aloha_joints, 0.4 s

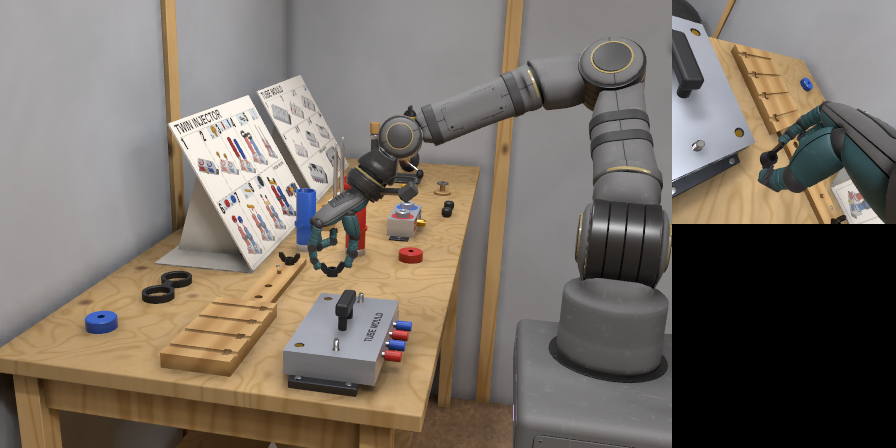R joints 96 42 86 118 -30 32 -27, 459 -91 89, 1 -1 -100, 90 44 0, 22, tips 13 15 105, 13 63 105, 5 37 54. Torso joints 464. Base. Camera 218 947 476, 21 -93 -29, -97 -23 2
[1.682, 0.740, 1.501, 2.065, -0.530, 0.555, -0.464, 0.28, 0.013, 0.015, 0.105, 0.013, 0.063, 0.105, 0.005, 0.037, 0.054, 0.464, 0.000, 0.000, 0.000]

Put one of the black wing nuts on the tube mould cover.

[1.851, 0.841, 1.695, 2.240, -0.534, 0.645, -0.606, 0.09, 0.013, 0.025, 0.102, 0.014, 0.054, 0.104, 0.005, 0.037, 0.053, 0.465, 0.000, 0.000, 0.000]
